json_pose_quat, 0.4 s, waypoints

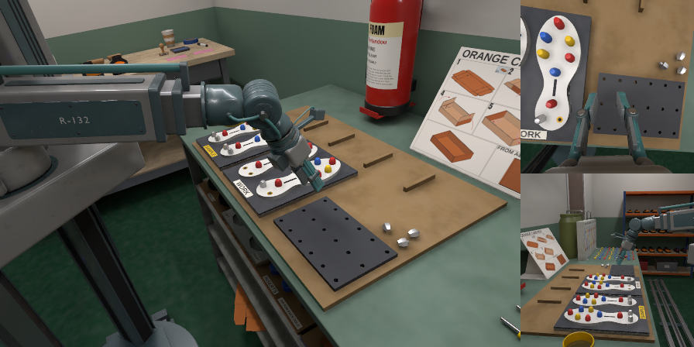R 503 354 103, 25 34 -91, 89 -44 8, 32. Base. Camera 740 -208 525, -46 70 -54, 87 47 -12
{"arm": {"position": [0.503, 0.354, 0.103], "rotation": [0.077, -0.825, -0.523, -0.200], "gripper": 0.032}, "base": [0.000, 0.000, 0.000]}

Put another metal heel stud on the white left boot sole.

{"arm": {"position": [0.660, 0.323, 0.090], "rotation": [0.119, -0.863, -0.327, -0.366]}}
